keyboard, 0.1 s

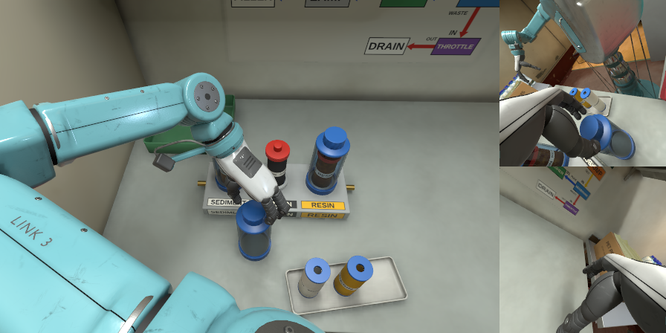R 513 412 138, 0 100 0, 53 0 85, 96, tips 15 -12 123, 21 106 124, 4 106 125. L -5 483 251, 0 100 0, -85 0 53, 54, tips 15 -13 124, 21 -82 126, 4 -81 125. Base. Camera 671, -2 82 58, 100 2 0

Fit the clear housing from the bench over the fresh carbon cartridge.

L> f4 x6 thumb 0 -7 0 index 0 5 1 middle 1 4 0
